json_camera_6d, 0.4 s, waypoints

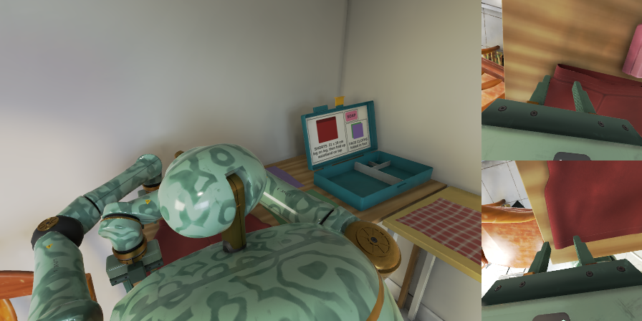R -234 318 575, 7 91 40, 89 -24 39, 45. L -280 202 837, 4 88 48, 90 -24 37, 44. Base. Camera 544, -8 -91 -40
{"right": {"position": [-0.234, 0.318, 0.575], "rotation": [-0.450, -0.329, 0.830, 0.890, -0.243, 0.386], "gripper": 0.045}, "left": {"position": [-0.280, 0.202, 0.837], "rotation": [-0.444, -0.413, 0.795, 0.895, -0.241, 0.375], "gripper": 0.044}, "base": [0.000, 0.000, 0.000]}

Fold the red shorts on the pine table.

{"right": {"position": [-0.230, 0.342, 0.586], "rotation": [-0.450, -0.329, 0.830, 0.890, -0.244, 0.386], "gripper": 0.045}, "left": {"position": [-0.277, 0.226, 0.848], "rotation": [-0.444, -0.412, 0.796, 0.895, -0.241, 0.375], "gripper": 0.044}, "base": [0.000, 0.000, 0.000]}
